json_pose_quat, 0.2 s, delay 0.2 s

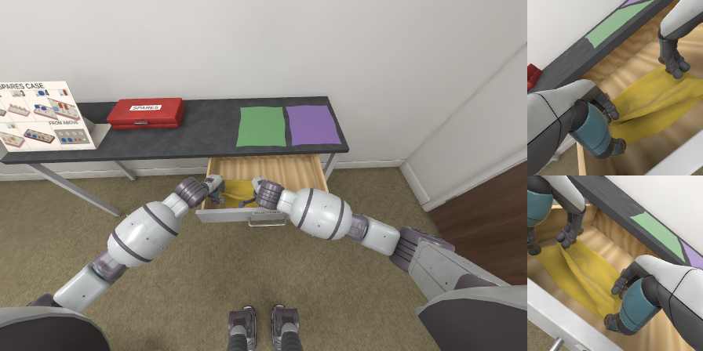R 550 2 717, -2 0 -100, 99 14 -2, 43, tips 21 26 153, 29 90 155, 6 90 155. L 569 194 717, -1 1 -100, -99 14 1, 44, tips 21 -26 153, 30 -90 155, 6 -91 155. Base. Head -2 56. Camera 160 -3 1477, 56 -2 -83, -4 -100 0
{"right": {"position": [0.550, 0.002, 0.717], "rotation": [0.005, -0.656, -0.755, 0.008], "gripper": 0.043, "thumb": [0.021, 0.026, 0.153], "index": [0.029, 0.090, 0.155], "middle": [0.006, 0.090, 0.155]}, "left": {"position": [0.569, 0.194, 0.717], "rotation": [0.001, 0.655, -0.755, -0.008], "gripper": 0.044, "thumb": [0.021, -0.026, 0.153], "index": [0.030, -0.090, 0.155], "middle": [0.006, -0.091, 0.155]}, "base": [0.000, 0.000, 0.000], "head": [-0.036, 0.978]}

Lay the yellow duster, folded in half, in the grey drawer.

{"right": {"position": [0.558, 0.002, 0.739], "rotation": [0.006, -0.656, -0.755, 0.008], "index": [0.030, 0.090, 0.155], "middle": [0.006, 0.090, 0.154]}, "left": {"position": [0.577, 0.194, 0.738], "rotation": [0.002, 0.656, -0.755, -0.009], "index": [0.030, -0.090, 0.154]}, "head": [-0.037, 0.977]}
